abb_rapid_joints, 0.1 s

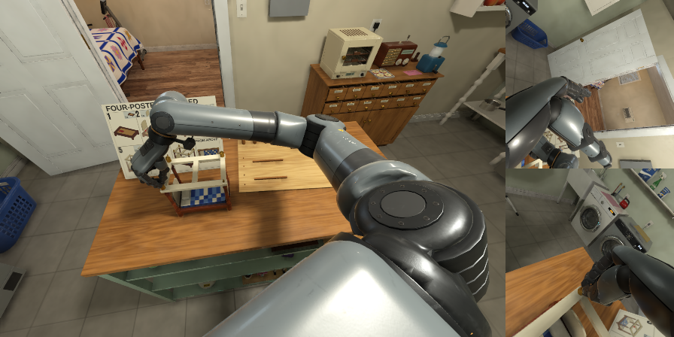R joints 56 43 -50 104 89 -69 -30, 538 5 210, 2 0 -100, -3 100 0, 0, tips 17 42 123, 24 52 125, 6 49 123, -13 40 62. L joints -35 98 84 137 -103 52 -14, 431 153 630, 67 -73 13, -71 -59 39, 96, tips 17 13 122, 29 -106 123, 6 -107 125, -18 -107 121. Torso joints 748. Base. Head -33 50. Camera 116 -42 659, 54 -35 -76, -54 -84 0
T_ROB_R: MoveAbsJ [56.3,43.3,-50.4,103.5,88.8,-68.6,-30.5], vmax, fine, tool0;
T_ROB_R: g_MoveTo 0.0;
T_ROB_R: Set_thumb [16.6,42.3,122.8];
T_ROB_R: Set_index [24.0,52.5,124.9];
T_ROB_R: Set_middle [5.6,49.3,123.3];
T_ROB_R: Set_ring [-13.2,40.5,62.5];
T_ROB_L: MoveAbsJ [-34.9,98.2,83.8,137.0,-102.8,52.2,-14.1], vmax, fine, tool0;
T_ROB_L: g_MoveTo 96.0;
T_ROB_L: Set_thumb [16.8,12.6,122.0];
T_ROB_L: Set_index [29.1,-106.0,123.5];
T_ROB_L: Set_middle [5.6,-106.9,124.6];
T_ROB_L: Set_ring [-18.0,-107.0,121.0];
Set_torso [747.9];
Set_base [0.0,0.0,0.0];
Set_head [-32.8,49.8];

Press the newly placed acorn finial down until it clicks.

T_ROB_R: MoveAbsJ [56.2,43.2,-50.6,103.2,88.8,-68.5,-30.7], vmax, fine, tool0;
T_ROB_R: g_MoveTo 0.5;
T_ROB_R: Set_thumb [17.7,46.3,121.4];
T_ROB_R: Set_index [23.9,48.1,123.4];
T_ROB_R: Set_middle [5.6,47.3,123.3];
T_ROB_R: Set_ring [-13.2,40.4,62.7];
T_ROB_L: MoveAbsJ [-34.9,98.3,83.7,136.9,-102.9,52.1,-14.1], vmax, fine, tool0;
Set_head [-32.6,49.7];
